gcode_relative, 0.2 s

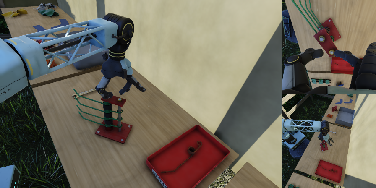R 651 244 248, -4 -3 -100, 96 26 -4, 32, tips 0 -29 158, 30 123 159, 0 27 161, -30 121 160. Base. Camera 534 -294 716, 30 71 -64, 94 -33 9

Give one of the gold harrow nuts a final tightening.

G91 G1 X5.2 Y-3.3 Z-0.2 A-0.2 B1.2 C19.2 S32.7
